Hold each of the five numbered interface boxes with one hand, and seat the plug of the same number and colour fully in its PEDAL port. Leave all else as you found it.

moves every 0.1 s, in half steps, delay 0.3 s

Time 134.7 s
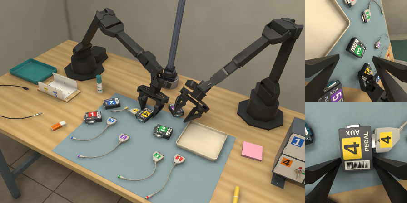C539 R506708486490598485425502566060 L534690465435573477425434502066

L495500433472516476500
L495498444479514480500
L495496463
L495494477494504494500
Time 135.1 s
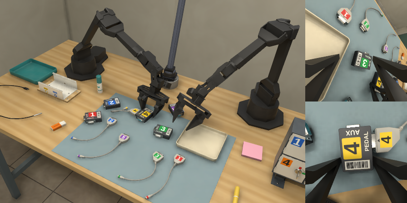C539 R506708486490598485425502566060 L535691454444577470417449523066

hold
hold
R503458499497500497500 L495492484493506496500
R504418499496500494500 L495494469487512487500
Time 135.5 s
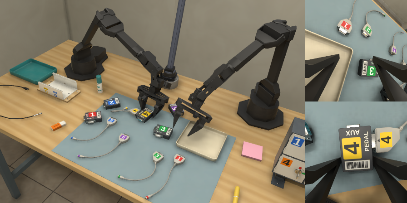C539 R506708486490598485425502566060 L535692448450580466414460533066

R489394496493506496500 L497492451481518481500
R470376490488512498500 L497488438478520476500
R441386481484524503500 L496484427477522474500
R411412475482534511506 L494482422476524471500
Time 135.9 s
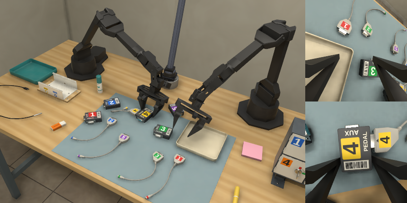C539 R505708486488598486425501566060 L535693446452580465414464536066

R388440476482540515500 L495484420476524471500
R377456477483542520500 L494488422475524473500
R375462476482542522500 L491498430478522478500
R378464473482540522500 L490508440482518484500
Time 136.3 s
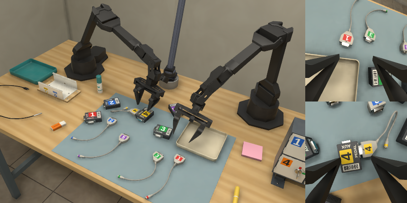C539 R498697486482597484432500573062 L535692437459583461416482551066

R393464473484536518500 L494518460489512490500
R413464478486528512500 L497522478494506494500
R442462483487518506500 L497514489
hold
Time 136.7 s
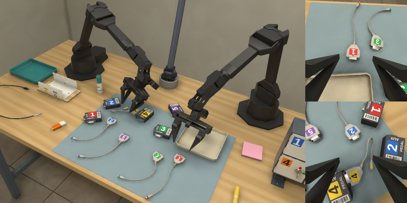C539 R479697483465592484450496587066 L535693426466583457422501563066

R488462492
L497494495499500502500
hold
L497494497
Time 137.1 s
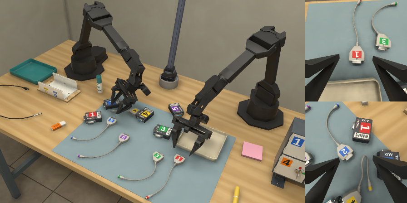C539 R468697480456589486461495592066 L535696424468584456424505565066

L495496496499500502492
L490510492
L485526489501500504500
L483538488
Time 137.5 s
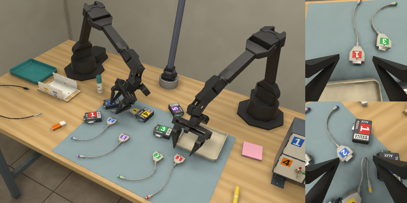C539 R468697480456589486461495592066 L535697424468584456424505565066

L484542491500500506500
L491538495501500504500
L498532499502500501500
L502520501
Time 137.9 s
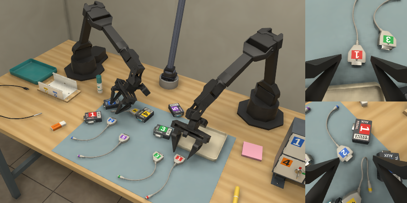C539 R468697480456589486461495592066 L534702423468584457424504565058

hold
L503506499500500500460
L501506498500500500460
L503506497500500500460
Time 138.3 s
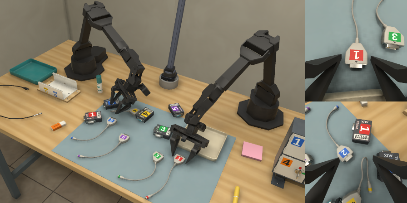C539 R468697480456589486461495592066 L533707423467584457424503565058

L506506494501500498460
L509506492501498498460
hold
hold
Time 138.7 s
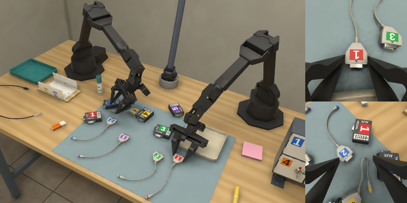C539 R468697480456589486461495592066 L533707424466584458424502565040

hold
L500458494497498503500
L492416493495498509500
L490386491494494511500
L485370489494490513500
L488400486495480509500
L492440485497470503500
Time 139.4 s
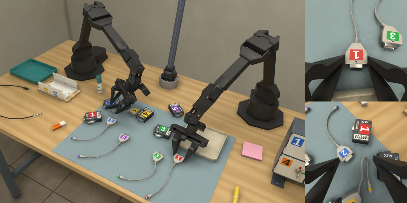C539 R468697480456589486461495592066 L533706424467585458424503565039

L492460480499460504500
L489468477497456503500
L488478479497454503500
L487482481497452503500
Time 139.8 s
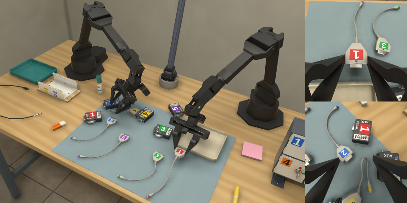C539 R468697480456589486461495592066 L533696423471584455418502558039

L489480482497452503500
L489482482497452503500
L492482480497452503500
L492484480497452503500
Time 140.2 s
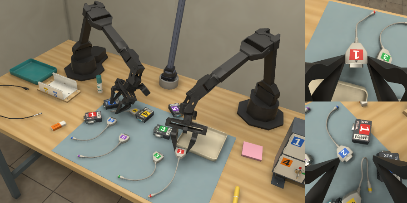C539 R468697480456589486461495592066 L533693420482584449406501535039

L492486480497450503500
L493486483499450504500
L494488485499450504500
L494488485499450504500
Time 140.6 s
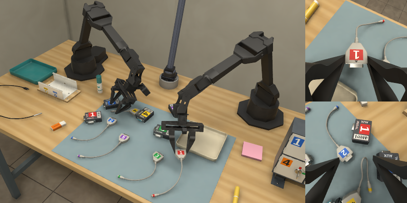C539 R468697480456589486461495592066 L532693417496584446400501508039

L495492484497450503500
L497494482497450503500
L497498482496448505500
L497500482496448505500
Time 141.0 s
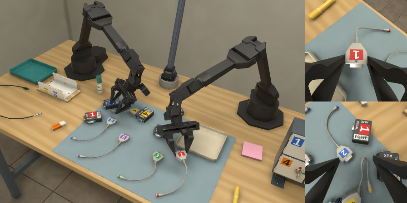C539 R468697480456589486461495592066 L532693415511584447402500481039

L497506482498448506500
L499512485499450504500
L499518485499450504500
L499522485499454504500
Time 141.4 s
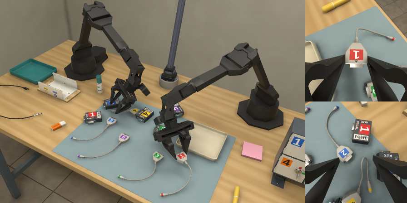C539 R468697480456589486461495592066 L532694413524583450411499455039

L500526487497462503500
L502530488497472503500
L502536492
L504538493499492502500
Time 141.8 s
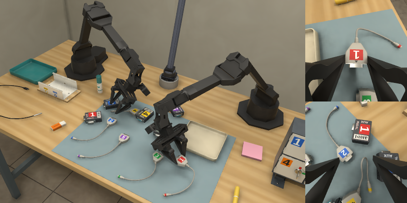C539 R467697480456589486461495592066 L532698411535584458426498433039

L502532494
L504524495499500502511
L501514496499500502500
hold
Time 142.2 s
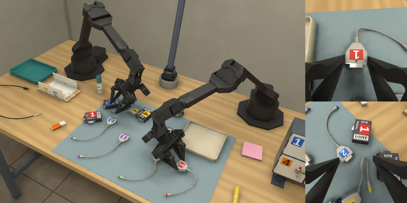C539 R467697480456589486461495592066 L533705411540584462434497425039

hold
hold
hold
hold
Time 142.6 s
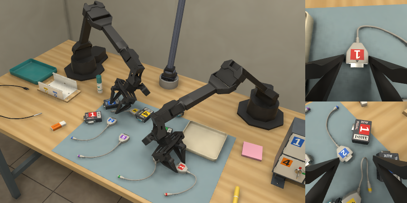C539 R467697480456589486461495592066 L533707411540583462435497424048

hold
hold
hold
hold
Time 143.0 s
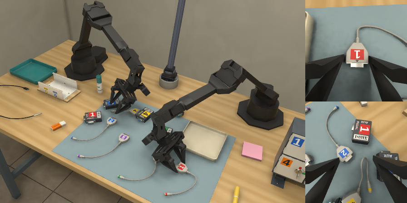C539 R467697480456589486461495592066 L533707411540583462435497424048

hold
hold
hold
R479458493490510499500 L493466496499500504500
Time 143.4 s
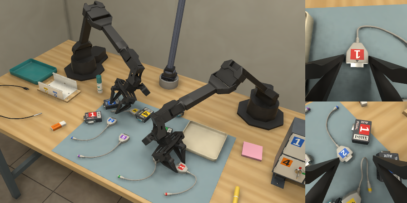C539 R467697480456589486461495592066 L533707411540583462435497424048

R456452492488516504500 L488428498496502507500
R430448490486526510500 L485402499493508508500
R415448485485528514500 L486390498490518511500
R416474485487528515500 L487392496486530512500
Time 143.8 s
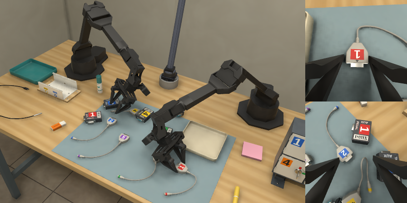C539 R467697480455588486462495592066 L533707411540583462435497424049

R426500488491522516500 L491412495484540511516
R447512493 L495434496482546509500
R466516495496508507500 L496444499482550509500
R482516496 L497448497484552510500
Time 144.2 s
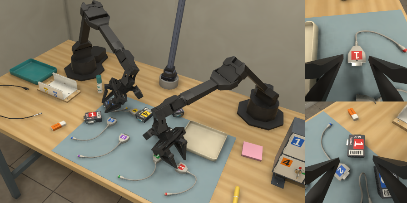C539 R456695479446584489475496597066 L533700411538583458430497429050

R490508497 L497450497484552510500
L498452493484552510500
L499454491484552510500
L498454493484552510500
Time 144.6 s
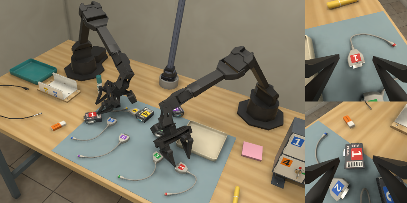C539 R450697479442581491481498598066 L534698411526580446414493449066

L500454494485552508500
L500454494485552508500
L500456494485552508500
L499458496487552508500
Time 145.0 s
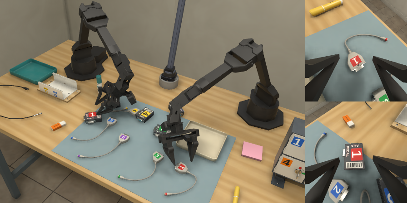C539 R449698479442581491482498598066 L534698411509577437404491475066

L499458497487552508500
L498460499489552509500
L498460499489552509500
L498462499489552507500
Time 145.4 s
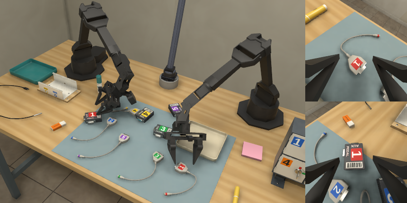C539 R449698479442581491482498598066 L535698411491574433401490503066

L500462500489554507500
L498462499489554507500
L498462499490554505500
L498462499490552505500
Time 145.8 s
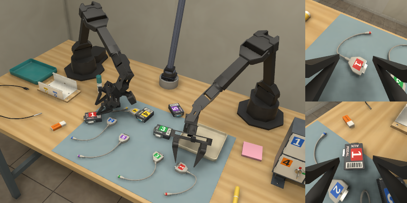C539 R449698479442581491482498598066 L535698411472571436405490530066

L498462499490552505500
L500462500490552505500
L500464500491552503500
L500476500493552502500
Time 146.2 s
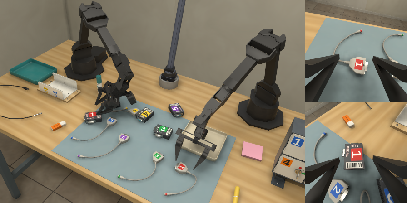C539 R449698479442581491482498598066 L536698412455570445418492556066

L498486499496552501500
L499486497496552501500
L499486497496552501500
L501490498496552501500
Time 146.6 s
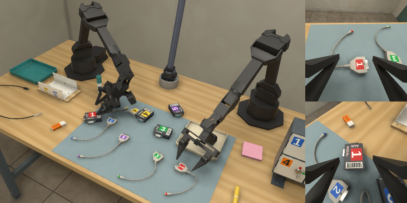C539 R449698479442581491482498598066 L536698412442569458436493577066

L501488498496552499500
L501488496494552498500
L501488496494552498500
L503488497496552499500
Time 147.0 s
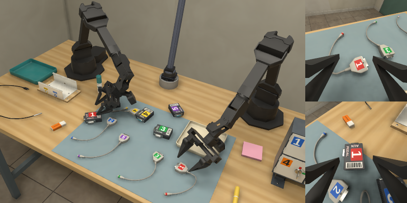C539 R449698479442581491482498598066 L536698413433569475460495592066

L503486497496552499500
L504484495497552497500
L504484495497552497500
L506484496497552497500
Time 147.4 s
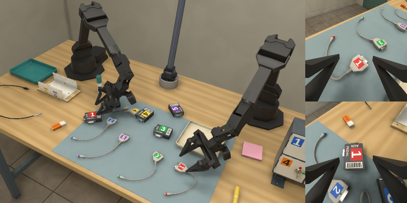C539 R449698479442581491482498598066 L537698414429570493487497599066

L506484494495552496500
L506482494496552494500
L504482493496552494500
L504482495496552494500
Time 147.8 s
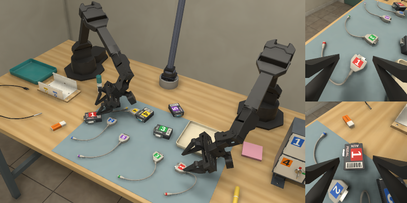C539 R449698479442581491482498598066 L538697414432572513516497599066

L504484495496550494500
L503492497497546495500
L500502500497538497500
L497516503498526499500
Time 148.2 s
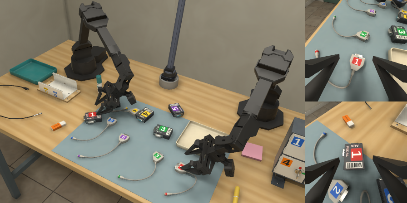C539 R449698479442581491482498598066 L539696414441575530542497591066

L492522506498516499500
L492516506
hold
hold
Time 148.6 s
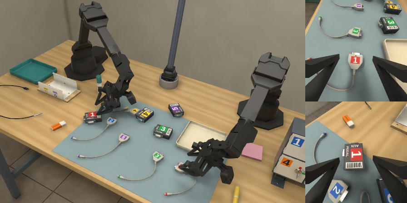C539 R449698479442581491482498598066 L540697414451577541561496579066

hold
R504512493499502497500 L485500495496502505492
R508528488497504497500 L478510495494502506500
R506546489 L477524499
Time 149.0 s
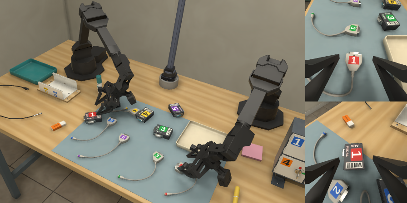C539 R449698479442581491482498598066 L540701416453577543563495577066

R502552492496502499500 L480528502496502507500
R498544493 L487526506
R493532496 L491520508
R495518496 L494510504
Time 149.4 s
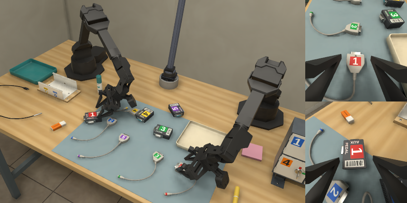C539 R450703478442581492483498599066 L538704415452577543564497577058

L495502503
hold
R497498497500500500460 L496496501499500502460
R497498497500500500460 L496496501499500502460
